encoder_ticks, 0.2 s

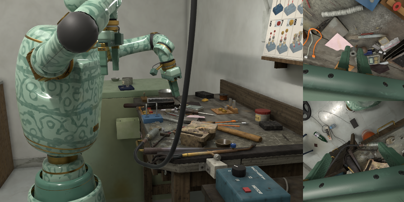R joints 124 49 -64 138 -98 133 -131, 295 -187 270, 0 0 -100, 0 100 0, 110. L joints 116 45 -99 125 -133 110 -103, 470 196 115, 22 14 -96, -54 84 0, 17. Torso joints 219. Base. Camera 598 -1123 376, -17 96 -22, 98 17 -2
3455,2607,1318,3622,930,3561,557,110,3362,2563,917,3473,532,3296,876,17,219,0,0,2048

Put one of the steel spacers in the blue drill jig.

3455,2606,1318,3622,929,3561,557,110,3355,2514,940,3569,531,3353,1026,9,219,0,0,2048
